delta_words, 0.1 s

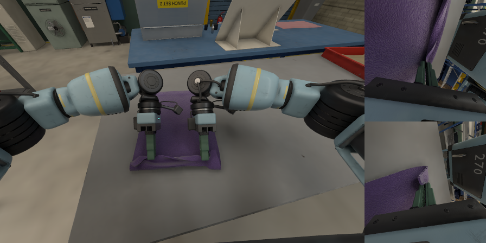R 66 355 183, 4 67 -75, 4 -75 -66, 5. L -91 353 185, 4 67 -74, 4 -75 -67, 4. Base. Head -3 48. Camera 379, 0 74 67, 100 0 0

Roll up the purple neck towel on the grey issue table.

R up 1 near 1 tipaway 0 open 17 L left 1 near 1 open 18 B500500500
